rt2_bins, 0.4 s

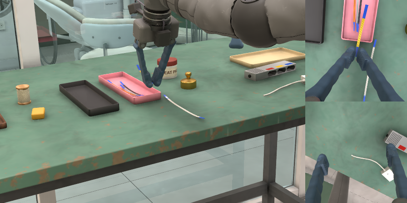R 543 -188 144, 0 0 -100, 9 -100 0, 124. L 717 -9 66, 19 -18 -96, -64 -77 1, 4. Camera 205 1074 429, 40 -85 -33, -91 -42 -4

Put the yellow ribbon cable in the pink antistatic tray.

0 128 128 128 128 128 128 0 148 108 119 121 120 129 242
